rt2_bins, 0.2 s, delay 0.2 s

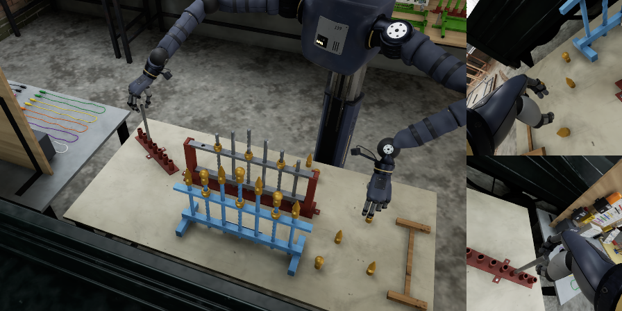R 663 -511 238, 8 -2 -100, 97 -21 8, 26, tips 15 26 124, 24 67 125, 7 67 125, -10 40 66, -21 39 60. L 420 419 143, 0 0 -100, -91 -42 0, 40, tips 15 -19 124, 24 -74 125, 6 -74 126, -10 -40 66, -21 -39 59. Base. Camera 1343 652 1252, -51 -48 -71, -68 73 -1

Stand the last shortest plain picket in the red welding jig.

0 128 128 128 128 128 128 189 128 130 128 128 126 128 128 126 128 128 128 128 128 128 128 128 128 128 128 128 128 148 128 128 128 128 128 128 128 128 128 128 128 128 128 128 128 128 128 128
